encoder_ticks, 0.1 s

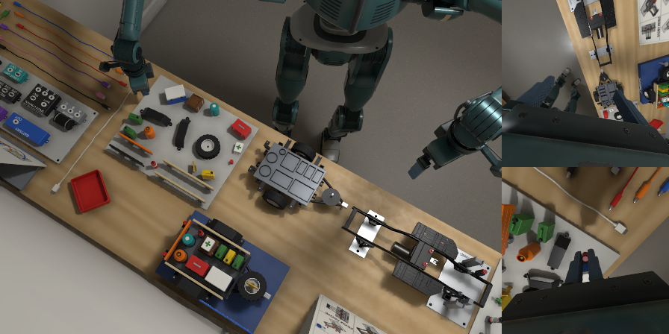R joints 76 104 -106 98 89 -59 63, 254 -580 926, 1 0 -100, -93 -37 -1, 11. L joints 122 31 -105 75 -65 99 -103, 516 187 1269, 0 0 -100, 57 -82 0, 110. Torso joints 502. Base. Camera 880 -163 2172, -32 -4 -95, -13 99 0
2909,3226,840,3165,3063,1375,2761,11,3438,2401,853,2903,1314,3177,876,110,502,0,0,2048

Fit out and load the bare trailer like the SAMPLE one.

2971,3253,884,3263,3031,1262,2840,0,3437,2401,853,2903,1313,3177,876,110,503,0,0,2048
